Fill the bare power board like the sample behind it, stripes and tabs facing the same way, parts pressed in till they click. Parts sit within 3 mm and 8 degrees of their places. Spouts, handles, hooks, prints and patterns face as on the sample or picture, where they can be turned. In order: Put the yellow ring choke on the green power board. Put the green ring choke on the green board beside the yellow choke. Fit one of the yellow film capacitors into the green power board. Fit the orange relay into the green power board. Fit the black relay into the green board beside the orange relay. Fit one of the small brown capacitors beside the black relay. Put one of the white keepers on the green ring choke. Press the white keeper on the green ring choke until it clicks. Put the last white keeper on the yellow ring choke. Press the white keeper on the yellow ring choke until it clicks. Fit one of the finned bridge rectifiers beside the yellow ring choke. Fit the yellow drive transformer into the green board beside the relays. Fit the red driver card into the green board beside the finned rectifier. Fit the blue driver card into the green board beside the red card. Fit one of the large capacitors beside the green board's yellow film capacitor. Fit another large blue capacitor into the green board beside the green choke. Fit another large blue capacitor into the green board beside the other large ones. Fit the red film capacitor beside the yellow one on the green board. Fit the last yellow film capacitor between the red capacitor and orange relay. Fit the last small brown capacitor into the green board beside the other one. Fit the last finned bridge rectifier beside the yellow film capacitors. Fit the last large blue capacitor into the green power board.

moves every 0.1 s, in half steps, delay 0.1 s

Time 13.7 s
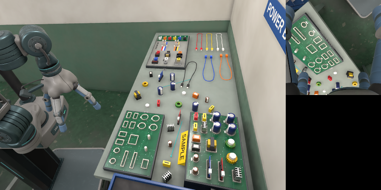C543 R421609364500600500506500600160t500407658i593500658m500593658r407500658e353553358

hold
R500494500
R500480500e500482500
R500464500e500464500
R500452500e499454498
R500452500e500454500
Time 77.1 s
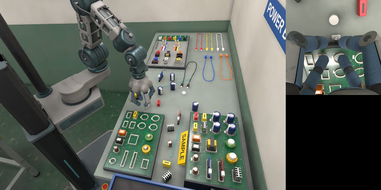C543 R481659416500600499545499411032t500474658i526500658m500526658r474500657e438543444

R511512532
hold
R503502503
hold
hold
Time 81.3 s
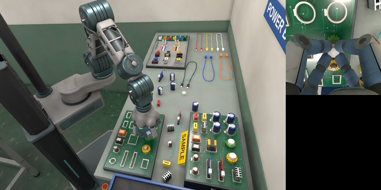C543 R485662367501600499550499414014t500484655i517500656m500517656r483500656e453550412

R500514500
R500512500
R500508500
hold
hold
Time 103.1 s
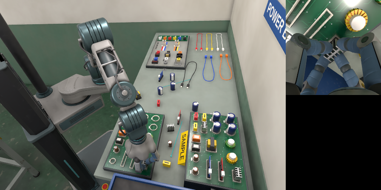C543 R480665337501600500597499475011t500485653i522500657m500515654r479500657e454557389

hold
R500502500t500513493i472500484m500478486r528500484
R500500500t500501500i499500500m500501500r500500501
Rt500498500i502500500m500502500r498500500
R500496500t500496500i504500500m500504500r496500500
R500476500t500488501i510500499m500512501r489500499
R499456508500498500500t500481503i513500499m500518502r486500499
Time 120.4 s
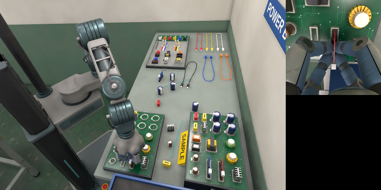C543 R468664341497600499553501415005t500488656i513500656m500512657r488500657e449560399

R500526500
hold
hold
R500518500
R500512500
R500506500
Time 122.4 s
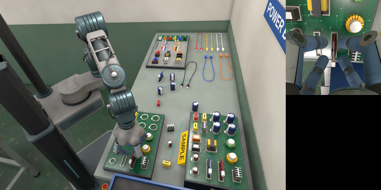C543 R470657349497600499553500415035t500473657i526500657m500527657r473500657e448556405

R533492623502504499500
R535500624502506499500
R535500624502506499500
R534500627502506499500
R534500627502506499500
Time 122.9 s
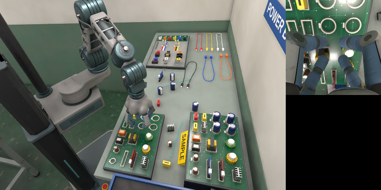C543 R480655385498600498548500412035t500473657i527500658m500527658r473500657e443549431

R533500625503506500500
R535500624503506500500
R535500624502506499500
R533500625502506499500
R533500625502506499500
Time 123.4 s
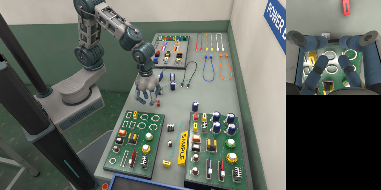C543 R489655415498600499543500410034t500473657i527500658m500526658r473500657e440547444

R535500624502506499500
R536500626502506499500e500512547
R536500626502506499500
R533500625502506499500
R533500623500506497500
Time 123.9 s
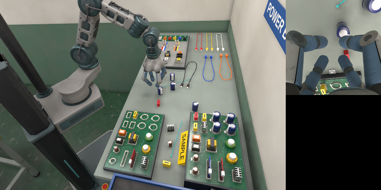C543 R498655449499600499538500407034t500473657i527500658m500526658r473500657e440549457

R532500618500504497500
R529502611502504499500
R525510591
R520518569502502499500
R511524542
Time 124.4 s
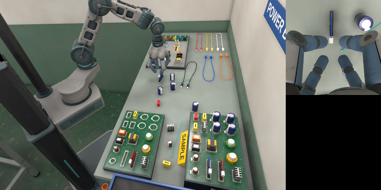C543 R506656477499600499534500406034t500473657i527500658m500526658r473500657e444553468

R505526519
R504518505
hold
hold
hold
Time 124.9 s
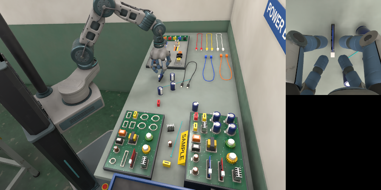C543 R507660481500600500534500406034t500473657i527500658m500526658r473500657e448556471

hold
R497522503500502500500
R495544504
R497546503
R500534500
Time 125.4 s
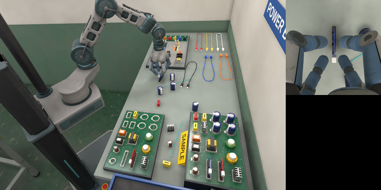C543 R506666482500600500533500406034t500473657i527500658m500526658r473500657e449557472

R500518500
hold
R500500500
hold
Rt500505500i495500500m500494500r504500501
hold
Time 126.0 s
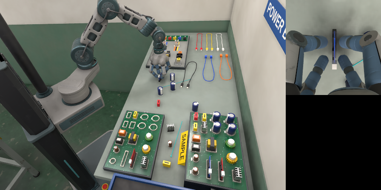C543 R506670482500600500533500406034t500473657i527500658m500526658r473500657e451559472

Rt500505500i495500500m500494500r505500500
Rt500505500i494500500m500494500r506500500
Rt500505500i495500500m500494500r506500500
Rt500505500i494500500m500494500r505500500
Rt500505500i494500500m500494500r506500500
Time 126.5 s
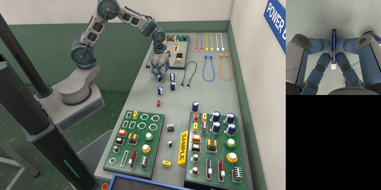C543 R506670482500600500533500406016t500482658i519500658m500517658r481500658e451559472

Rt500505500i494500500m500494500r506500500
Rt500505500i494500500m500494500r506500500
Rt500501499i498500498m500497498r503500498
Rt500506496i490500494m500489494r511500494
Rt500511493i483500489m500482488r518500489
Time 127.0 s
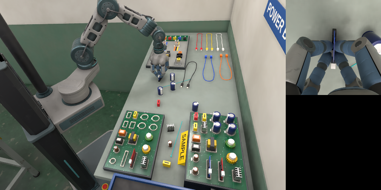C543 R506670482500600500533500406009t500485658i514500658m500513659r485500659e451559472

R500496500t500514492i479500488m500478486r522500487
R499478498i481500489
R498454491
R488432463
R478424433500498500500
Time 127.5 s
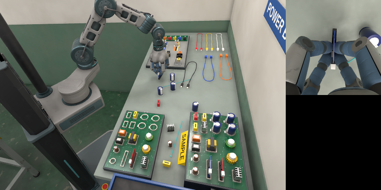C543 R506663480500600500533500406005t500487657i512500656m500511657r486500657e449557471

R466438401
R458462382500496500500
R456480373500494503500
R457490369500494503500
R456498368498494501500
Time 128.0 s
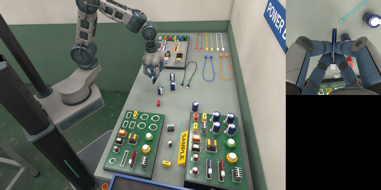C543 R496651452500600500537500407005t500487657i512500656m500511657r486500657e436547461

R455500369498494501500e484494464
R455500369498494501500e492500462
R455500369498494501500
R456502368498494501500
R456502371498494501500
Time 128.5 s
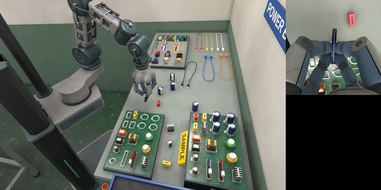C543 R483651413500600500542500409005t500487657i512500656m500511657r486500657e434545447

R454500372500494500500
R456500371500494500500
R456500368498494501500
R455500369498494501500
R456500371498494501500
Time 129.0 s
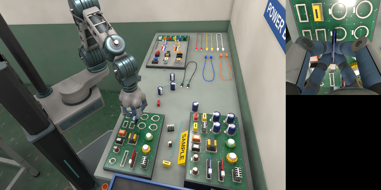C543 R472651382500600501547500412005t500487657i512500656m500511657r486500657e437546434

R456500371
R457500375497496500500e510526417
R460506385499496498500e505530418
R470522413
R480540441498498501500i483499490m499479487
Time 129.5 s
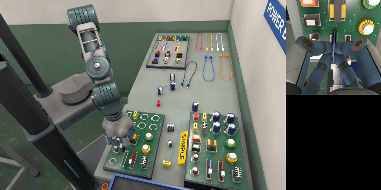C543 R459653348501600501550501414005t500487657i512500656m500511657r486500657e441554408

R491544474
R496536493
R500520500
R501506502
hold
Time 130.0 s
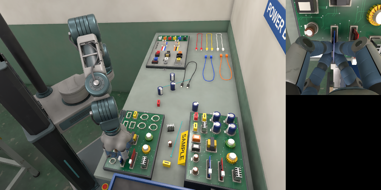C543 R458661344500600500551500414005t500487657i512500656m500511657r486500657e442557403

hold
R502506499497496503500
R502512499494494505500
R503514500494494505500
R501512502497498503500
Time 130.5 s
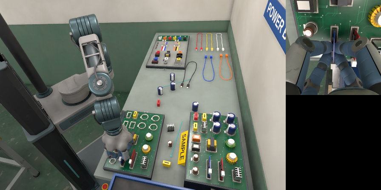C543 R458662344498600497553499415005t500487656i512500656m500511657r486500657e443557403

R501514502
R501518502i483499491m499479487r521499487
R501518502
R501520502
R500520500
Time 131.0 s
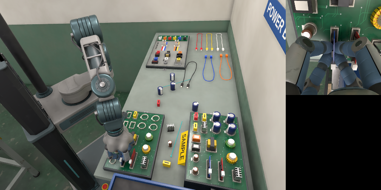C543 R458664344497600496554498416005t500487656i512500656m500511657r487500657e443558403

R501524502i481500488r520500488
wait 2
R501518502
R501512502
R501506502
R500502500
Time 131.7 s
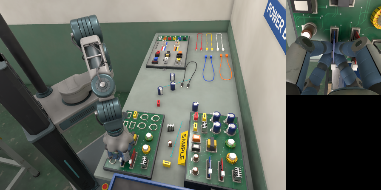C543 R458664344497600496554498416005t500487656i512500656m500511657r487500657e443558403

R500500500
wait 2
R500500500t500506497i490500495m500489494r511500495
R500498500t500499500i500500499m500499500r500500499
Rt500498500i502500500m500502500r498500500
R500494500t500496500i504500500m500504500r496500500
R505478503t500490500i511500500m500513499r490500500
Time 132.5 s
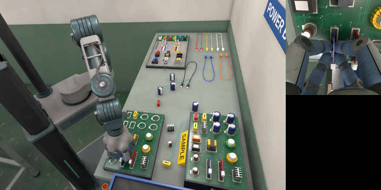C543 R459664344497600497554499416009t500484657i514500656m500513658r484500657e443558403

R515460511t500484500i518500500m500520499r484500500
R545456536t500489501i513500501m500515500
R577466559502500499500m500507500r492500500
R598482575r499500500
R606494581502502499500
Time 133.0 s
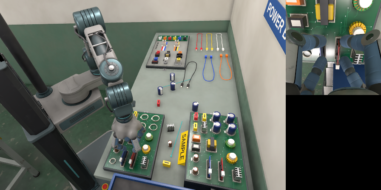C543 R470655353498600497554499416041t500470658i529500657m500530657r469500657e445554410

R608500584
R608500584502502499500
R607500583e536518538
R607500583503502497500
R608500584
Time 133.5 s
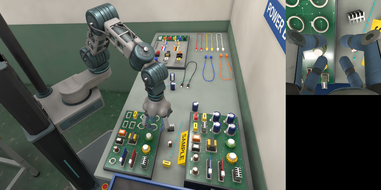C543 R502655378498600498552500414041t500470658i530500657m500530657r470500657e457557423

R609502582
R609502582500500497500
R607500583502502496500
R602500580
R597502573
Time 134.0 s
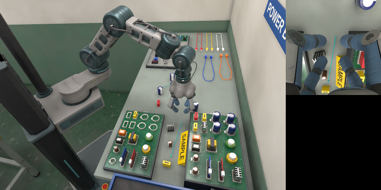C543 R528655397499600499551500414041t500470658i530500657m500530657r470500657e468562428

R582508562
R563516549
R538524528
R519526513
R505518503
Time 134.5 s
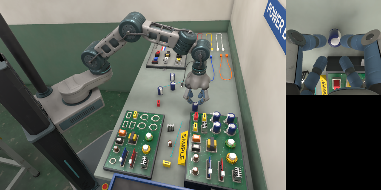C543 R545659410499600499551500414041t500470658i530500657m500530657r470500657e480570432

R500506500502500499500
hold
hold
R500522500
R502544499500498500500
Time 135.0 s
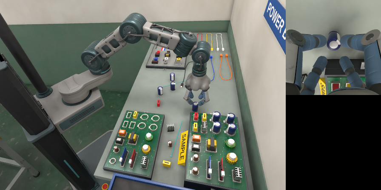C543 R546661411500600500551500414041t500470658i530500657m500530657r470500657e481571432

R502546499
R500534500
R498516501
R500506500
hold
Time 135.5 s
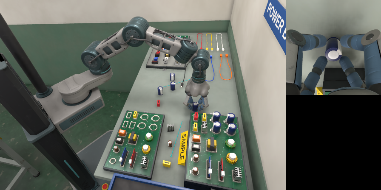C543 R546669411500600500551500414041t500470658i530500657m500530657r470500657e483575431

hold
Rt500506500i494500500m500495500r506500500
Rt500512500i488500500m500489500r512500500
Rm500489500
Rt500505498i494500498m500494498r506500498
Rt500513492i479500488m500479489r521500488
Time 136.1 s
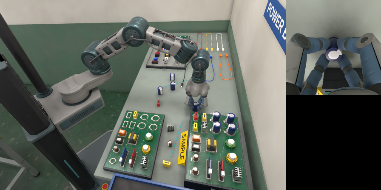C543 R546669411500600500551500414026t500478659i523500659m500524658r477500658e483575431

Rt500523484i464500474m500465475r535500475
R500496500500498500500t500527482i459500469m500460470r540500469
R494476499500496500500m500460470e489494506
R486458499500490500500
R462452495499468498500
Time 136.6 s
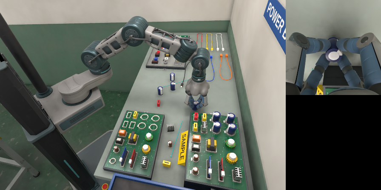C543 R545665410500600500554500416023t500480656i521500657m500522656r479500656e481573432

R440460487500446500500
R432472486500434500500
R433486488500430500500
R437494490498428501500
R441498489498428501500
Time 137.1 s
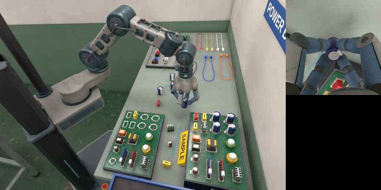C543 R528659407501600500592499460022t500480656i521500657m500522656r479500656e468562434

R444500489498428501500
R446500490501428502500
R447498492501428502500
R448500491498428501500
R447500489498428501500
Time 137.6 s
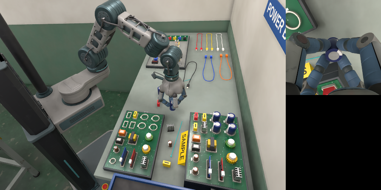C543 R515659405501600501598499519022t500480656i521500657m500522656r479500656e461556434

R447500489500428500500t500525484
R447498489500428500500e467488504
R446498490500428500500e465488505
R444500492498428501500e469490507
R444500489498428501500
